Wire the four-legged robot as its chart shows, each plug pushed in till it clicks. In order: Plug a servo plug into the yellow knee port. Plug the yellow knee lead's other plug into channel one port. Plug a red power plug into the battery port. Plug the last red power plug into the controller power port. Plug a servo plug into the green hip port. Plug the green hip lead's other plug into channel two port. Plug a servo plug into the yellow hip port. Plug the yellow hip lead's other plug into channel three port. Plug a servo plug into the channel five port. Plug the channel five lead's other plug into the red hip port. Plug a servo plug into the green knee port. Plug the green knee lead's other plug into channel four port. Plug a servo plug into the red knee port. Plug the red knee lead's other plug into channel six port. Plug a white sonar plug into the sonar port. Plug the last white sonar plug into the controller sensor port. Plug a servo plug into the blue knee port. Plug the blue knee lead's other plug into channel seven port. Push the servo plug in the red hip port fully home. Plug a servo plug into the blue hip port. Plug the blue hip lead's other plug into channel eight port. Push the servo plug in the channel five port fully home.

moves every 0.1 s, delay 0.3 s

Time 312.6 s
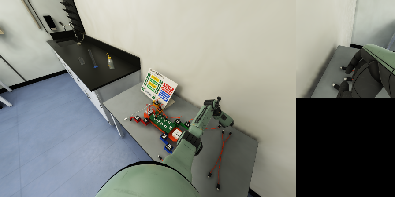C544 R648675362537587534564503423011t522535629i523578631m508552590r487548579e547631300 E500544

R500501500
R500505500e500505500
R500513500e500513500
R500521500e500519500
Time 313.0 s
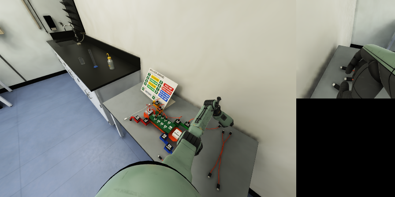C544 R649676363537587534564503423011t522535629i523578631m508552590r487548579e547631300 E500544

R500525500e500521500
R500524500e500521500
R500521500e500521500
R500519500e500521500
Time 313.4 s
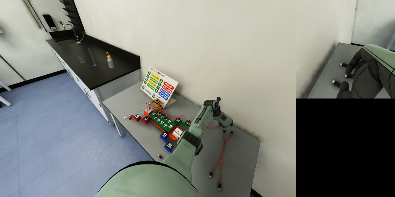C544 R649677363537587534564503423011t522535629i523578631m508552590r487548579e547630300 E500544

R499515500e500521500
R499508500e500514500
Re500505500
hold
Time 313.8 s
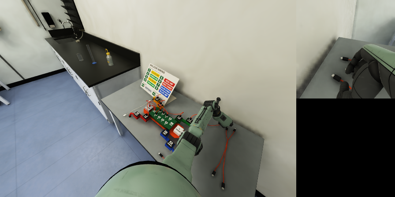C544 R649677362537587534564503423011t522535629i523578631m508552590r487548579e547630300 E500544

hold
hold
R507504501
R514507502
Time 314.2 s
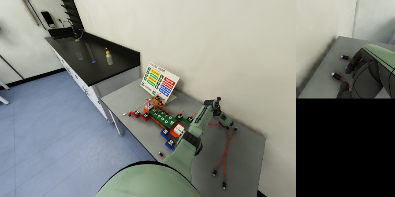C544 R648676363537587534564503423011t522535629i523578631m508552590r487548579e547631300 E500544

R517509503500501500500
R516512502
R510513501
R504513500
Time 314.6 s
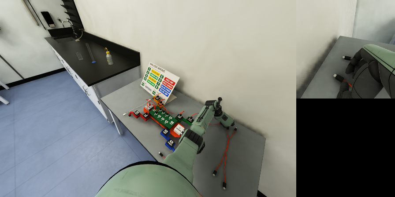C544 R653678363537587534564503423011t522535629i523578631m508552590r487548579e550628301 E500544

R501510500
R501507500
hold
R499504500
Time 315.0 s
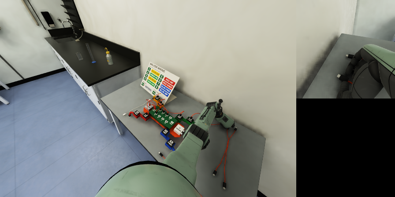C544 R656684364537587533563503423011t522535629i523578631m508552590r487548579e554620304 E500544

Rm500501500
hold
Rt500501500i500498500
Rt500505500i500495500
Ri500495500
Ri501495500
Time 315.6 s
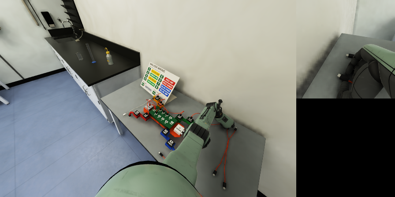C544 R657684364537587533563502423011t522535629i523578631m508552589r487548579e555619305 E500544

Ri501495500
Rt500501500i501495500
Rt500501500i500495500
Rt500499499i500499499
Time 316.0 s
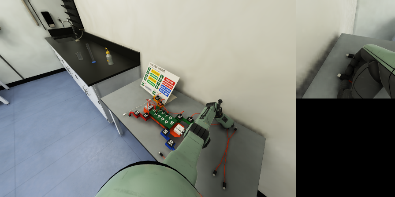C544 R657684364537587533564502423005t522539629i524574631m508553589r487548579e555619305 E500544

Rt501503498i501496497m500500499r500500499
Rt501507496i501493495m500500496r500500496
Rt501509496i501491496
Ri501492496m501500496r500500496
